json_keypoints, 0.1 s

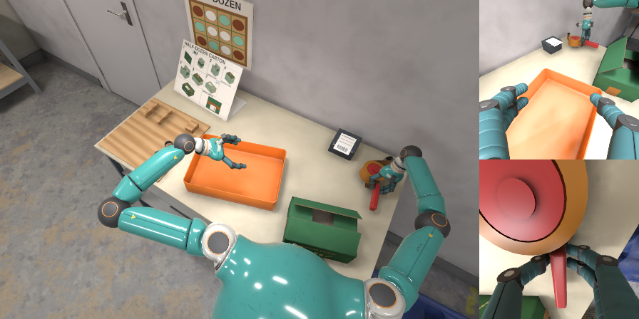R 625 -284 39, -17 14 -98, -4 -99 -14, 16, tips 0 -17 145, 12 16 146, -12 16 146. L 434 305 266, 51 -64 -58, -82 -57 -10, 95, tips 0 57 145, 12 -56 146, -12 -56 146. Base. Camera -134 79 1117, 52 21 -83, 36 -93 -1
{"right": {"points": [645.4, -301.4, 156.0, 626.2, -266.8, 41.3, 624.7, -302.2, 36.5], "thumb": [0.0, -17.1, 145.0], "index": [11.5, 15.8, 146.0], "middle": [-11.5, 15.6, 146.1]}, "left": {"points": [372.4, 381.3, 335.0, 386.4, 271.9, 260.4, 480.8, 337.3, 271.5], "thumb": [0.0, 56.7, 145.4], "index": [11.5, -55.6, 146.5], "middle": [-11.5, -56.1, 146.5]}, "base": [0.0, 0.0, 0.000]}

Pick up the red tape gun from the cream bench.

{"right": {"points": [649.3, -316.6, 160.5, 630.3, -271.3, 50.5, 628.1, -291.3, 44.6], "thumb": [0.0, 11.8, 129.8], "index": [11.5, -6.6, 136.3], "middle": [-11.5, -4.8, 136.6]}, "left": {"points": [372.2, 381.5, 334.9, 386.2, 272.0, 260.4, 480.8, 337.6, 271.4], "thumb": [0.0, 56.5, 145.1], "index": [11.5, -55.9, 146.4], "middle": [-11.5, -56.0, 146.3]}, "base": [-0.1, 0.3, 0.000]}
